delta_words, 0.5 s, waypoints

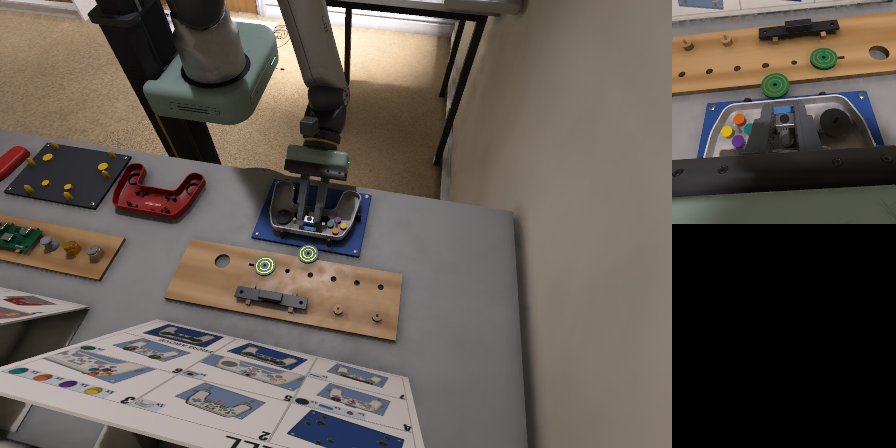R -51 568 399, -16 57 -80, -98 0 20, 19. Base. Camera 615, 0 83 55, 100 0 0

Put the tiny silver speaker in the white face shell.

R left 1 down 7 tipaway 0 close 5 B500500500
